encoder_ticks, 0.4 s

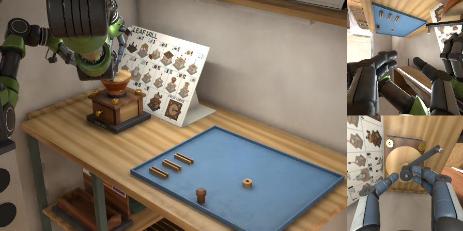R joints -49 47 65 -22 -81 -146, 558 270 236, -4 -1 -100, -98 -21 4, 29, tips 0 -23 145, 12 22 146, -12 24 147. L joints 42 -14 138 63 -80 -160, 415 231 292, 37 -83 -41, 92 38 6, 33, tips 0 26 146, 12 -25 146, -12 -25 146. Torso joints 713. Base. Camera -564 -1135 880, 64 64 -44, 70 -72 -3
1491,2586,2787,1800,1126,386,29,0,-23,145,12,22,146,-12,24,147,2527,1885,3618,2767,1135,233,33,0,26,146,12,-25,146,-12,-25,146,713,0,0,2048

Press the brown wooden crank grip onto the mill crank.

1470,2654,2654,1631,982,773,23,0,-21,146,12,19,146,-12,20,147,2526,1885,3618,2766,1135,233,34,0,26,145,12,-25,146,-12,-25,146,713,0,0,2048
